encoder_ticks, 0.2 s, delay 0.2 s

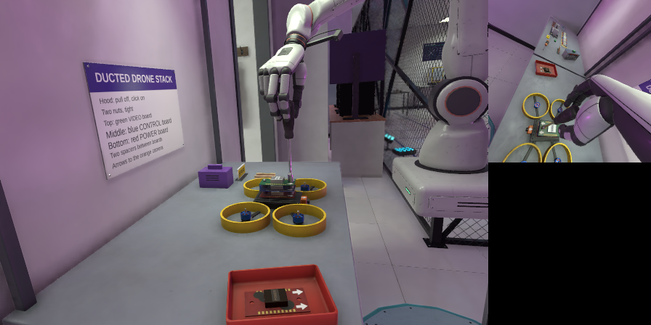R joints 9 -6 116 19 77 -116, 490 69 1143, 3 0 -100, 37 93 1, 47, tips 21 33 176, 34 101 178, 9 100 178, -14 57 94, -30 55 85. Torso joints 562. Base. Camera 383 887 1215, 28 -93 -25, -96 -27 -8
2150,1976,3373,2259,2925,733,47,21,33,176,34,101,178,9,100,178,-14,57,94,-30,55,85,562,0,0,2048

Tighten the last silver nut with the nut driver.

2119,2146,3186,2041,3275,275,37,21,37,176,34,97,178,9,95,178,-14,57,94,-30,55,85,562,0,0,2048
